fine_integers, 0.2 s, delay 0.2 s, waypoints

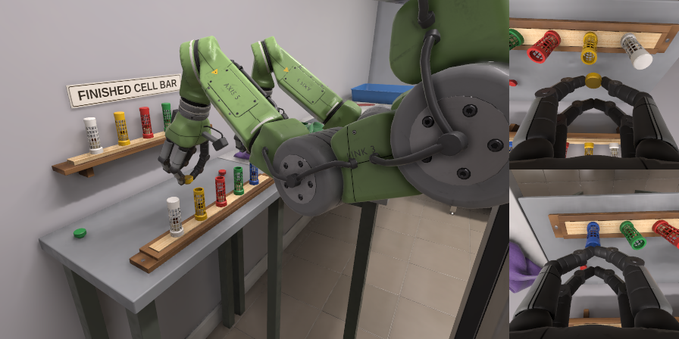R 487 -148 922, 23 0 -97, -1 100 0, 0, tips 18 -4 144, 18 6 144, -18 5 146, -18 -5 146. L 510 85 929, 36 1 -93, -1 100 0, 17, tips 18 15 145, 18 -18 146, -18 -5 141, -18 4 141. Base. Camera 29 509 1191, 51 -77 -38, -83 -55 -1
48674,-14810,92199,-124,29082,7,0,1819,-425,14419,1842,557,14436,-1842,495,14592,-1842,-470,14568,51006,8482,92937,-168,27780,42,1706,1793,1511,14547,1842,-1795,14606,-1842,-456,14082,-1842,442,14071,0,0,0

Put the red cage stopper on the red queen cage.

54681,-16429,91069,-122,28978,-6,3206,1891,-2394,14623,1842,2413,14667,-1842,2469,14642,-1842,-2428,14652,48663,7682,92588,4,27834,52,240,1816,-2232,12049,1842,3450,10533,-1842,3223,11008,-1842,-3205,11093,9,14,-1
